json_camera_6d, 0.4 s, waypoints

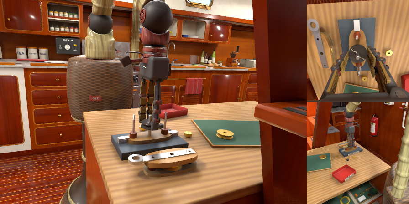R -8 51 607, -6 97 24, -39 -25 89, 52. Base. Camera 285, 6 -97 -25
{"arm": {"position": [-0.008, 0.051, 0.607], "rotation": [-0.918, 0.042, -0.394, -0.392, -0.245, 0.887], "gripper": 0.052}, "base": [0.000, 0.000, 0.000]}

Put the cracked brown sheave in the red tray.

{"arm": {"position": [-0.003, -0.020, 0.598], "rotation": [-0.934, 0.035, -0.354, -0.351, -0.257, 0.900], "gripper": 0.045}, "base": [0.000, 0.000, 0.000]}
